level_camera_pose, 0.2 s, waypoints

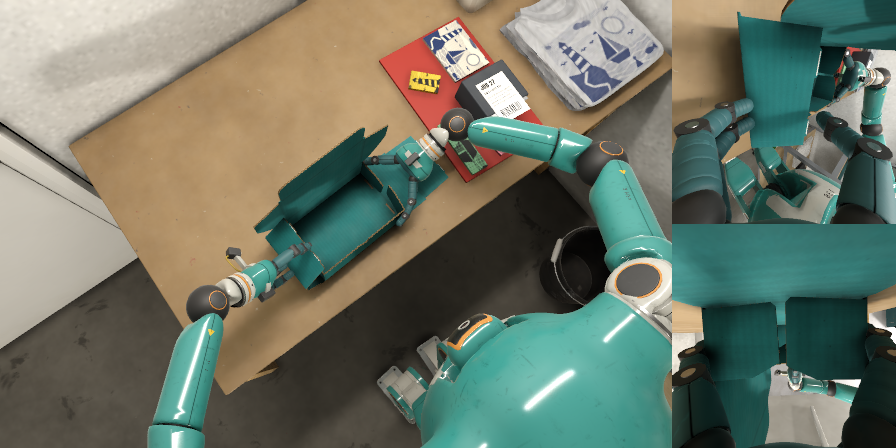R 96 1070 348, -72 44 -54, 60 0 -80, 126, tips 0 -85 139, 12 82 141, -12 86 138. L -85 1001 181, 57 68 46, 53 -73 43, 69, tips 0 45 145, 12 -41 146, -12 -41 146. Base. Camera 1112, 0 97 25, 100 0 0
R524768337428544446560500420126t500500500i500500500m500500500 L479750295557568546553427543069t500500500i500500500m500500500 B500500500

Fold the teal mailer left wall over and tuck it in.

R524768336429544445561500421126t500518508i500478508m500490506 L473750289555570546554428544068i500499500m500502502
